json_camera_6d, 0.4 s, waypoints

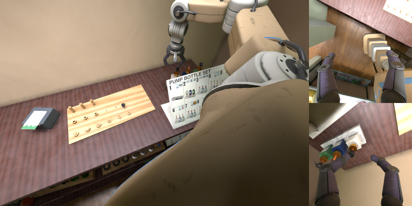R 114 -232 717, 5 36 93, -99 -13 10, 52, tips 0 -35 146, 0 34 147. L -462 174 101, 0 60 80, 67 -60 44, 126, tips 0 75 146, 0 -74 147. Base. Head -48 53. Camera 1465, 0 -60 -80
{"right": {"position": [0.114, -0.232, 0.717], "rotation": [-0.154, 0.923, -0.352, -0.987, -0.126, 0.101], "gripper": 0.052, "thumb": [0.000, -0.035, 0.146], "index": [0.000, 0.034, 0.147]}, "left": {"position": [-0.462, 0.174, 0.101], "rotation": [-0.745, -0.536, 0.398, 0.667, -0.597, 0.445], "gripper": 0.126, "thumb": [0.000, 0.075, 0.146], "index": [0.000, -0.074, 0.147]}, "base": [0.000, 0.000, 0.000], "head": [-0.839, 0.930]}

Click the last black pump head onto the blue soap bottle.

{"right": {"position": [-0.021, -0.162, 0.723], "rotation": [-0.073, 0.928, -0.365, -0.997, -0.062, 0.041], "gripper": 0.052, "thumb": [0.000, -0.035, 0.146], "index": [0.000, 0.034, 0.146]}, "left": {"position": [-0.462, 0.174, 0.100], "rotation": [-0.745, -0.536, 0.398, 0.667, -0.599, 0.443], "gripper": 0.126, "thumb": [0.000, 0.075, 0.146], "index": [0.000, -0.074, 0.147]}, "base": [0.000, 0.000, 0.000], "head": [-0.839, 0.930]}
